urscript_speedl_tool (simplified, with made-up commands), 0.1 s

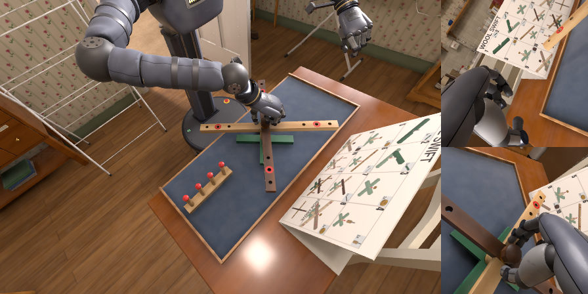R 72 528 413, -8 100 -1, 99 8 8, 38, tips 15 20 124, 24 73 126, 6 73 125, -10 41 66, -22 39 59. L 376 474 617, 25 93 -28, 1 29 96, 22, tips 16 -21 107, 17 -72 108, 6 -43 74, -10 -40 66, -22 -39 59. Base. Camera 659, -12 85 52, 99 14 0

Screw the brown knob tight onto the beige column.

right: speedl(in_tool([-0.003, 0.010, -0.004, -0.10, -0.02, -1.47]), a=5)
right: rq_move(155)
right: set_thumb([0.000, 0.000, 0.000])
right: set_index([0.000, 0.000, 0.000])
right: set_middle([0.000, 0.000, 0.000])
right: set_ring([0.000, 0.000, 0.000])
right: set_little([0.000, 0.000, 0.000])
left: speedl(in_tool([0.000, 0.000, 0.000, 0.00, 0.00, 0.00]), a=5)
left: rq_move(197)
left: set_thumb([0.000, 0.000, 0.000])
left: set_index([0.000, 0.000, 0.000])
left: set_middle([0.000, 0.000, 0.000])
left: set_ring([0.000, 0.000, 0.000])
left: set_little([0.000, 0.000, 0.000])
set_base([0.000, 0.000, 0.00])
